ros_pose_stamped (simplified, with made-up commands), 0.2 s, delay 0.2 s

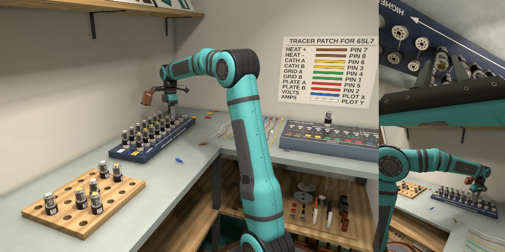R 475 -618 98, 0 0 -100, -40 91 0, 42. Base. Camera 227 745 514, 11 -94 -33, -99 -11 -2
pose: {position: {x: 0.4749, y: -0.6181, z: 0.0979}, orientation: {x: 0.206, y: -0.978, z: 0.000, w: 0.002}}
gripper: {position: 0.0415}
base: {forward: 0.0000, left: 0.0000, turn_left: 0.000}

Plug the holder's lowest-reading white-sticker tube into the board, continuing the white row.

pose: {position: {x: 0.4854, y: -0.5846, z: 0.1433}, orientation: {x: 0.206, y: -0.978, z: 0.000, w: 0.002}}
